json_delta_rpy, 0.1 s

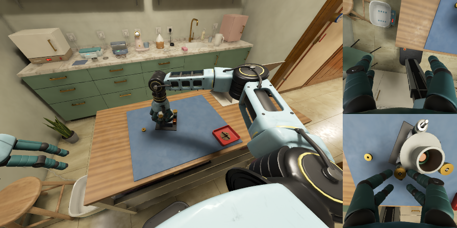R 506 -184 115, 0 0 -100, -12 -99 0, 28, tips 19 -22 131, 19 23 131, -19 22 131, -19 -22 131. L 352 213 296, 0 0 -100, 0 -100 0, 112, tips 19 66 131, 19 -66 131, -19 -66 131, -19 66 131. Base. Head -28 47. Camera 124 -38 578, 60 -33 -73, -47 -88 0

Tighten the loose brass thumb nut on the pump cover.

{"right": {"position": {"x": 0.3, "y": 0.8, "z": 0.4}, "rotation": {"roll": 0.0, "pitch": 0.1, "yaw": -0.4}, "grip": 0.18}}
